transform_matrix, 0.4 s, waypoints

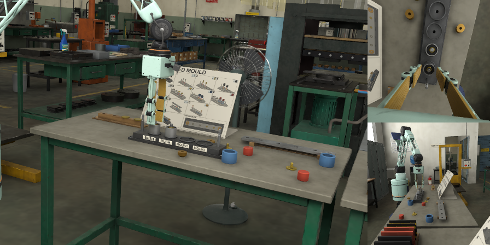R 421 -595 98, 0 0 -100, -100 0 0, 55. Base. Camera -1049 -1403 481, 88 41 -23, 44 -90 8
matrix: 0.005 -1.000 0.001 0.421 -1.000 -0.005 -0.002 -0.595 0.002 -0.001 -1.000 0.098; gripper: 0.055
base: 0.000 0.000 0.000

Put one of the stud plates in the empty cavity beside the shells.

matrix: -0.004 -1.000 -0.001 0.461 -1.000 0.004 0.001 -0.550 -0.001 0.001 -1.000 0.138; gripper: 0.058
